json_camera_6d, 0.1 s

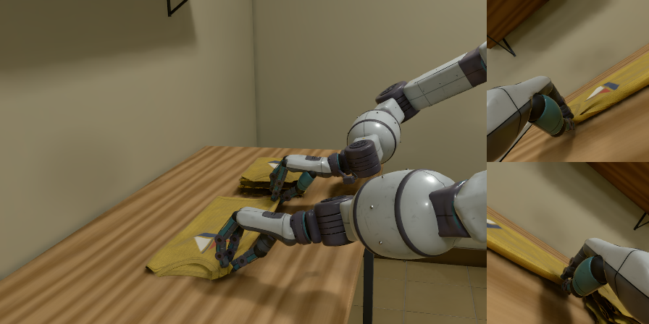R 96 92 1552, -54 75 39, -79 -61 7, 0, tips 20 46 154, 32 62 155, 6 63 154. L -26 200 1167, -54 75 37, 79 61 -8, 0, tips 21 -43 154, 28 -62 155, 7 -62 154. Base. Camera 1325, -4 -97 -26
{"right": {"position": [0.096, 0.092, 1.552], "rotation": [-0.294, 0.268, -0.918, -0.788, -0.611, 0.074], "gripper": 0.000, "thumb": [0.020, 0.046, 0.154], "index": [0.032, 0.062, 0.155], "middle": [0.006, 0.063, 0.154]}, "left": {"position": [-0.026, 0.200, 1.167], "rotation": [0.291, -0.247, 0.924, 0.787, 0.611, -0.085], "gripper": 0.000, "thumb": [0.021, -0.043, 0.154], "index": [0.028, -0.062, 0.155], "middle": [0.007, -0.062, 0.154]}, "base": [0.000, 0.000, 0.000]}

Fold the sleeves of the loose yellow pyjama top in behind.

{"right": {"position": [0.097, 0.092, 1.551], "rotation": [-0.294, 0.268, -0.917, -0.788, -0.611, 0.074], "gripper": 0.000, "thumb": [0.025, 0.078, 0.140], "index": [0.028, 0.042, 0.146], "middle": [0.007, 0.056, 0.149]}, "left": {"position": [-0.026, 0.200, 1.166], "rotation": [0.292, -0.247, 0.924, 0.787, 0.611, -0.086], "gripper": 0.000, "thumb": [0.025, -0.075, 0.141], "index": [0.029, -0.041, 0.146], "middle": [0.007, -0.054, 0.149]}, "base": [0.000, 0.000, 0.000]}
